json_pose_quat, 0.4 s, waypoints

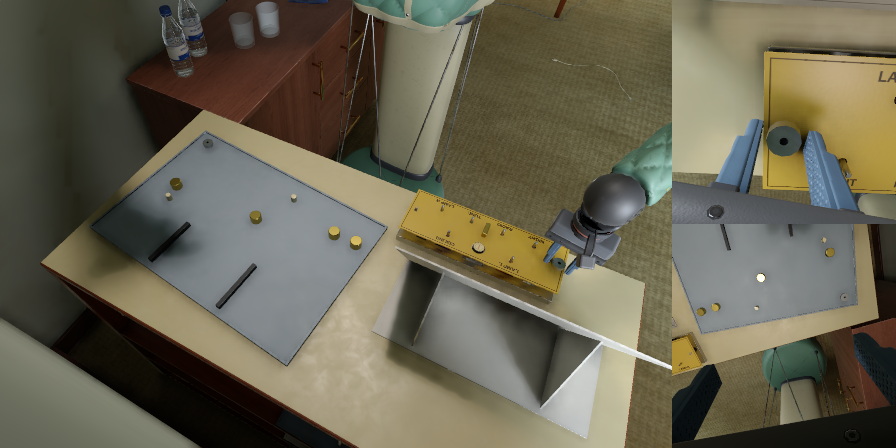R 736 -80 1365, 0 0 -100, 0 -100 0, 110. L 556 619 888, 0 0 -100, -11 -99 0, 35. Camera 1184 457 1660, -49 -30 -82, -53 85 1
{"right": {"position": [0.736, -0.080, 1.365], "rotation": [0.001, 1.000, 0.000, -0.001], "gripper": 0.110}, "left": {"position": [0.556, 0.619, 0.888], "rotation": [0.000, 0.998, -0.056, 0.001], "gripper": 0.035}}

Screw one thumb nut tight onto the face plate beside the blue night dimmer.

{"right": {"position": [0.736, -0.080, 1.364]}, "left": {"rotation": [0.000, 0.922, 0.386, 0.000]}}
